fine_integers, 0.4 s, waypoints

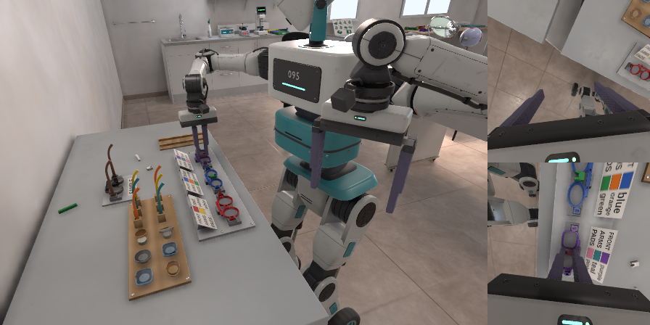R 341 -276 41, -1 1 -100, 97 -23 -1, 19. L 320 370 219, 0 0 -100, 38 -93 0, 128. Base. Camera 719 649 534, -45 -75 -48, -85 53 -3
34064,-27627,4067,-24590,-19404,47,1888,31995,36991,21872,-30802,-6043,-18,12800,0,0,0

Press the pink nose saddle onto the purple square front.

34066,-27624,3848,-24604,-19409,35,3388,31961,37008,21910,-30804,-6043,-30,12800,-11,2,-3
